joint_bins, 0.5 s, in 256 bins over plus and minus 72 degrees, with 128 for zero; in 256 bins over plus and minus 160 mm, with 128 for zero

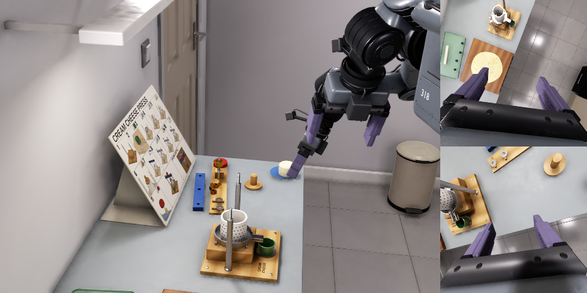R joints -40 41 23 138 -69 -48 -61, 284 -357 147, 40 1 -91, -42 -89 -20, 75. L joints 133 56 -101 125 -73 39 -107, 379 173 504, 1 -35 -94, -99 9 -4, 94. Torso joints 586. Base. Camera 729 1018 907, -14 -89 -44, -99 15 3

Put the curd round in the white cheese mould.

104 137 161 113 117 158 147 190 128 128 128 128 128 128 128 255 128 128 128 128
